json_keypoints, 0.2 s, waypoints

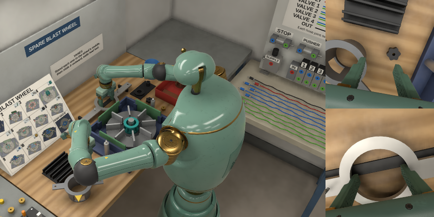R 623 -153 4, 1 1 -100, -11 -99 -1, 79. L 431 297 91, 1 -1 -100, -12 -99 1, 54. Base. Camera -318 1110 1438, 31 -66 -69, -88 -47 5
{"right": {"points": [622.0, -153.6, 123.7, 629.0, -103.7, 4.1, 617.8, -201.8, 3.3]}, "left": {"points": [429.9, 298.0, 211.3, 426.9, 260.6, 91.5, 435.5, 333.8, 91.1]}, "base": [0.0, 0.0, 0.000]}

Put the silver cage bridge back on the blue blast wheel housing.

{"right": {"points": [623.4, -154.0, 133.7, 630.0, -98.3, 14.3, 616.8, -207.2, 13.1]}, "left": {"points": [429.8, 298.1, 212.0, 426.7, 260.7, 92.2, 435.4, 333.9, 91.9]}, "base": [-0.2, 0.2, 0.000]}
